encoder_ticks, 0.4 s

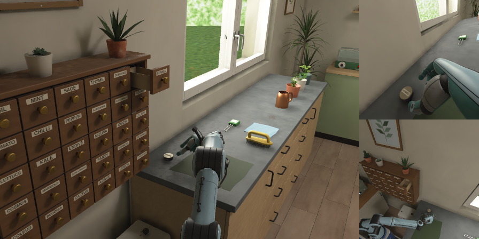R joints 68 -5 47 69 65 39 -22, 691 -603 73, 71 26 -66, 34 -94 0, 46, tips 18 12 148, 18 99 149, 7 52 88, -12 48 78, -26 47 70. Camera -91 712 886, 48 -79 -39, -85 -53 3
2818,1995,2582,2829,2790,2497,1793,46,18,12,148,18,99,149,7,52,88,-12,48,78,-26,47,70

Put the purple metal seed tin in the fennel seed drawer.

2795,2003,2597,2825,2809,2468,1780,39,18,18,148,18,93,149,7,52,87,-12,47,77,-26,47,70
